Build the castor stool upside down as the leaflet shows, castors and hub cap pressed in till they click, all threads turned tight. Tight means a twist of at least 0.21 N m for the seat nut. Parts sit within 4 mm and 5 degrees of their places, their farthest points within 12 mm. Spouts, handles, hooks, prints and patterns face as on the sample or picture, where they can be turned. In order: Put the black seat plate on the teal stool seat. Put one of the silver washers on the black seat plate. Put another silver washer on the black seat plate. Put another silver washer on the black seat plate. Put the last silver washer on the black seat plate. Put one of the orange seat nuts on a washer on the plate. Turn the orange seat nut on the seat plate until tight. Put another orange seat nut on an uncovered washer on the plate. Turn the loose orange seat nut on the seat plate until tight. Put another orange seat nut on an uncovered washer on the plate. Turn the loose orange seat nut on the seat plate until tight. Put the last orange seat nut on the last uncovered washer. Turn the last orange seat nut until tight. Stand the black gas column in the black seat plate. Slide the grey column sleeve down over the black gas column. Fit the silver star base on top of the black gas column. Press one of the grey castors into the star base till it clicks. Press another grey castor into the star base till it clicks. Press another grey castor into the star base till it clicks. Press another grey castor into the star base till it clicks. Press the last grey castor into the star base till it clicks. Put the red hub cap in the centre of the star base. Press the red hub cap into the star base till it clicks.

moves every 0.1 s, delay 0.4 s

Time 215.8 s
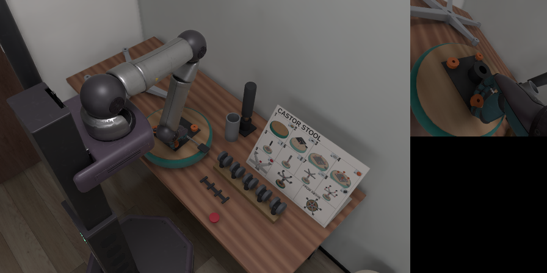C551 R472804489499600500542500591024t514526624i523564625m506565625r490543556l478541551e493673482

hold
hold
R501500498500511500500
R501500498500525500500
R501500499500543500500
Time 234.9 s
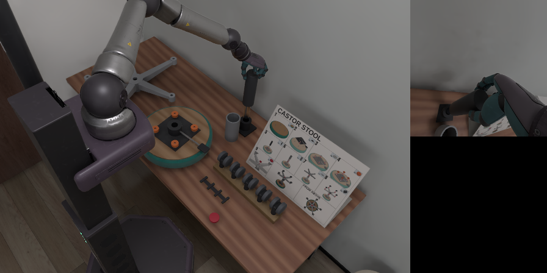C551 R553740530500600500597500525044t515516624i524575625m506576625r490543556l478541551e456641498

R458458490500499500500e458469493
R453464489e455471491
R449470487499499500500
R447475487499499500500
R445479487499498501500
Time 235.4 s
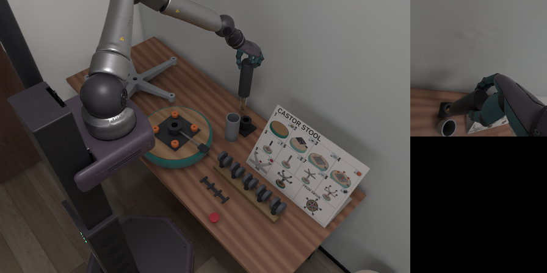C551 R541723528500600500597500526044t515516624i524575625m506576625r490543556l478541551e444627495

R444482487499498501500
R444485486499498500500
R443487486499498500500
R443489486
R442492487499498500500e446501477
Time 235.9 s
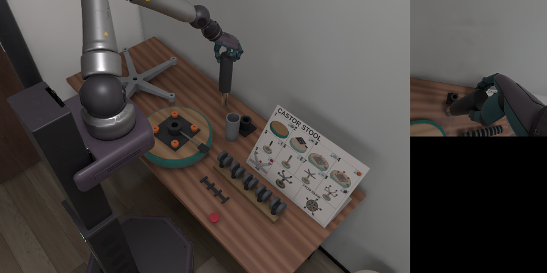C551 R521714523500600499596500528044t515516624i524575625m506576625r490543556l478541551e424615488

R443496487
R443500487499499500500
R444506487
R447513487
R454524488
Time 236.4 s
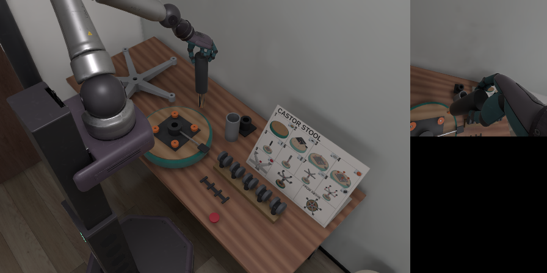C551 R494712517501600498595500531044t515516624i524575625m506576625r490543556l478541551e401612478

R463532490500499500500
R476535493
R487533495
R495526497e501514510
R498518498
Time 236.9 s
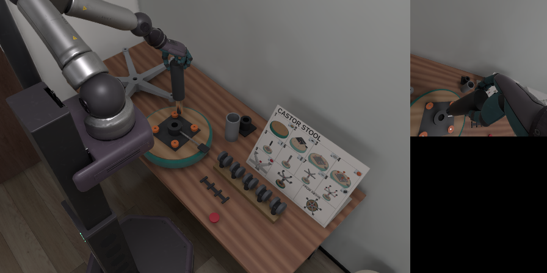C551 R475720513501600498595500531044t515516624i524575625m506576625r490543556l478541551e384618469

R500508498
R500502498
R500498498
hold
hold
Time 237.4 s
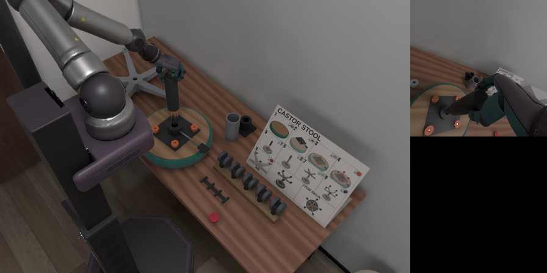C551 R471732512501600498595500531044t515516624i524575625m506576625r490543556l478541551e384623473

hold
hold
hold
R500501498
R500505497500500501500
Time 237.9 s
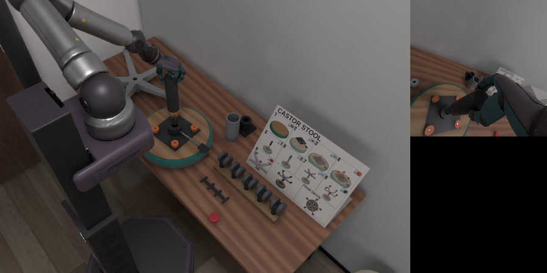C551 R471732512501600498595500531044t515516624i524575625m506576625r490543556l478541551e384623473

R501507497
R501506498
R500505498
R500504498
R500504498
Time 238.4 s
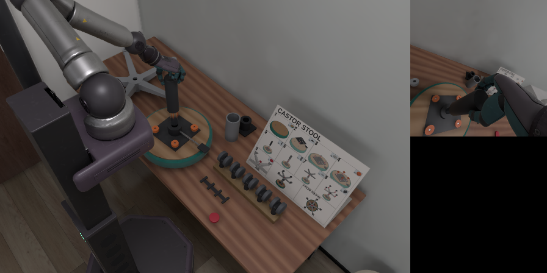C551 R471734512500600498595500531044t515516624i524575625m506576625r490543556l478541551e386623474

R500505498
R500506498
R500507498
R499506498
hold
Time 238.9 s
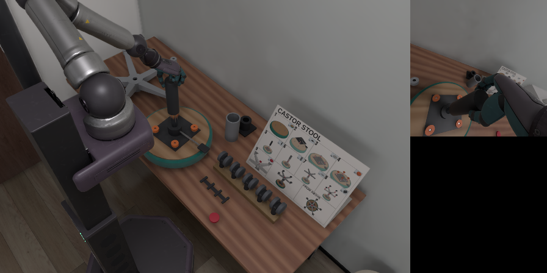C551 R471737511500600498595500531044t515516624i524575625m506576625r490543556l478541551e388624476

hold
R500510498
R500515498
R500520498
R499521498
R499521497
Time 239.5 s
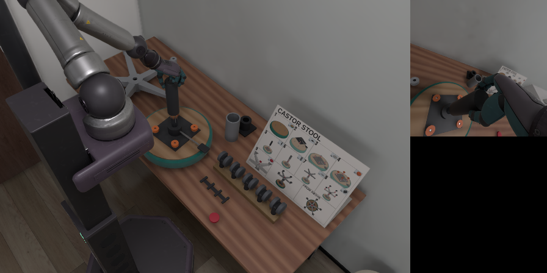C551 R471738512500600498595500531044t515516624i524575625m506575625r490543556l478541551e388624477

R499519497
R499518497
R499517498
R499515498
R499514498
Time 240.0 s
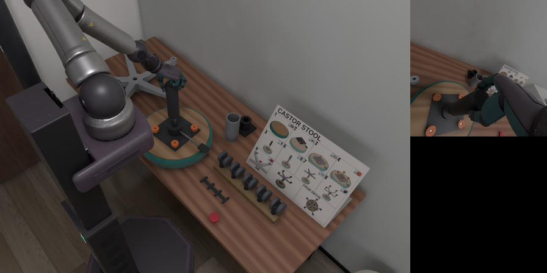C551 R471743512500600498595500531044t515516624i524575625m506575625r490543556l478541551e392626481

R499513497
hold
hold
hold
R499505497
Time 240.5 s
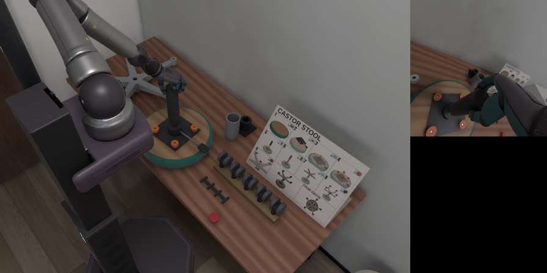C551 R471747512501600498595500531044t515516624i524574625m505575624r490543556l478541551e394628483

R499502498
R499499498
R499497498
hold
hold
hold
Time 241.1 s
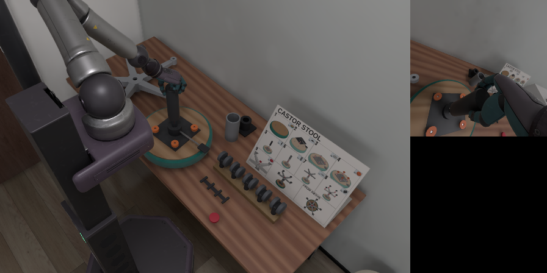C551 R471747512500600498595500531044t515516624i524574625m505575625r490543556l478541551e393628482

R500501498t502527494i498487498m500487497
Rt500509499i499496499m500495499
Rt500499500i500501500m500501500
Rt500497500i500503500m500503500
Rt500495500i500505500m500505500
R500500498t500486499i500516500m501516500r500498504l500500503
Rt500489500i499514500m501514500l500499503
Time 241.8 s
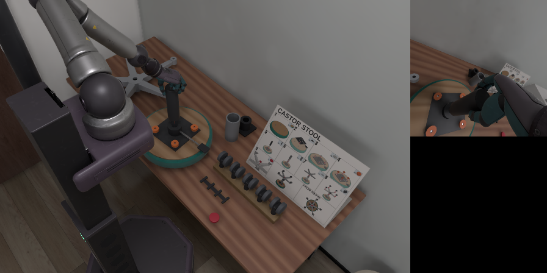C551 R471747512501600498595500531046t515514625i524575625m505576625r490543556l478541551e393628482

Rt500494500i499508500m501508500r500498507l501498506
Rr500500504l500499503
Rt500502500r500500502l500500503
Rm500499500r500500502l500500502
hold
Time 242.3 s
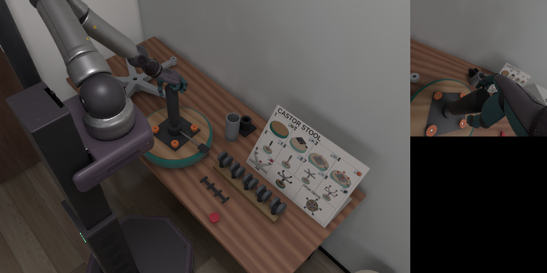C551 R471747511500600498595501531074t515502624i524591625m506591625r490541560l478540554e393627482

Rr500500502
Rr500500502l501500501
hold
Rr500499501
Rr500499501l500499501
R500496498t500491500i500509500m500509500
R500489498
R500479499
R500471499
R505466499501500500500
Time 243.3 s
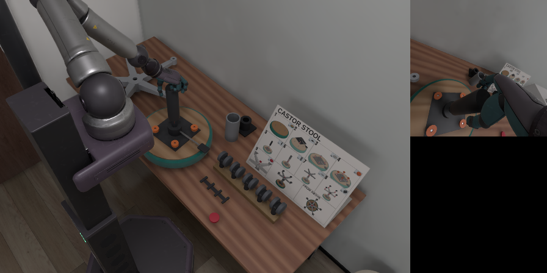C551 R471747511500600498595501531072t515504624i524590625m506590625r490540566l479539559e393627482

R514465499
R525472500503500501500e525472500
R536483500504500502500
R543493500506501502500e592452511
R543498499507501502500e610452504
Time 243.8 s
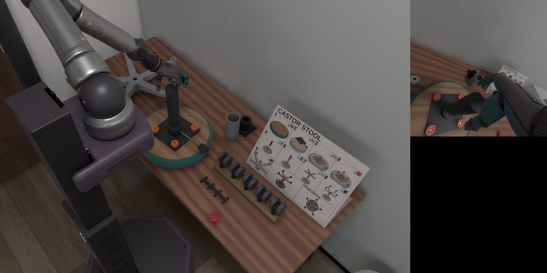C551 R473736512500600498595500531089t515495624i524599625m506599625r490540566l479539560e390622477

R538501500510500502500e609462495
R532501501511500502500
R529502501512500503500e583487489
R528503501512500503500e572495488
R531506499514500504500e573501486
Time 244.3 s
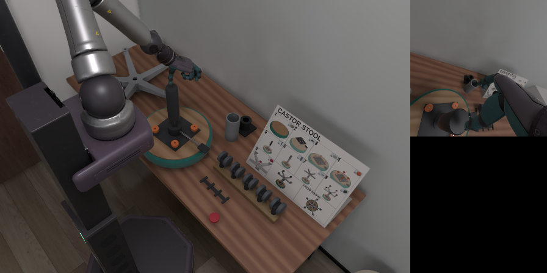C551 R489732512497600506595501531089t515495624i524599625m506599625r490540566l479539560e426604480

R535510498518500505500e580509483
R538512498522500507500e585517479
R541514498526500508500e584526478
R548522498532500510500e590545476
R554533497539501512500e601569467
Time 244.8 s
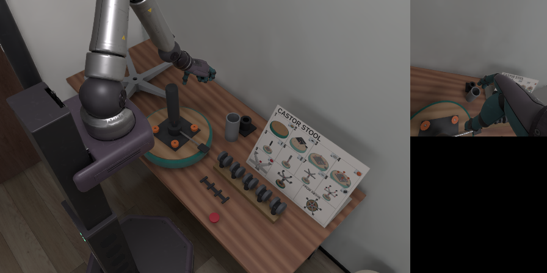C551 R500734514493597522595500531089t515495624i524599625m506599625r490540566l479539560e459602475

R555546496541501513500e602592459
R552555495540501513500e588606455
R542563495534500510500e564612461
R532568495527500508500e540611471
R521567497518500505500
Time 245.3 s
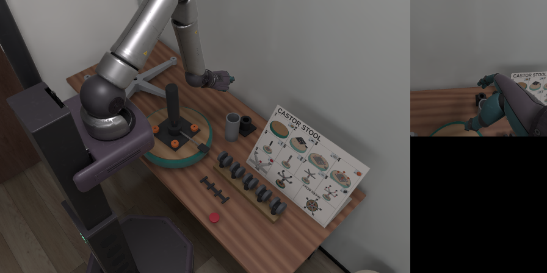C551 R522745517479573565595500530089t515495624i524599625m506599625r490540566l479539560e499623464

R513563497510501503500
R506552498505501501500
R501541499
R500529499
R499521499
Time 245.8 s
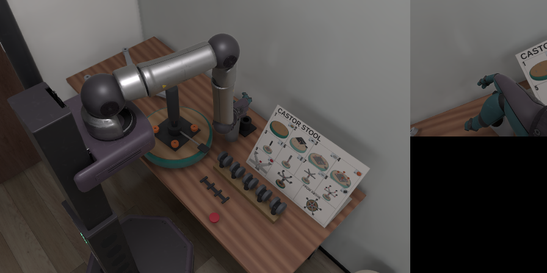C551 R536767517472542587595500530089t515495624i524599625m506599625r490540566l479539560e517665453

R499513499
hold
hold
hold
hold
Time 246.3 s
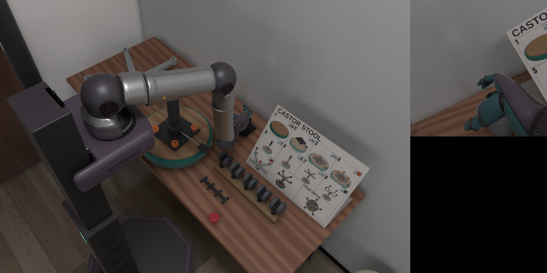C551 R537782517473539588595500530089t515495624i524599625m506599625r490540566l479539560e515680452

R500505499
R500512499
R499520499
R499525499
R499527499
R499526499
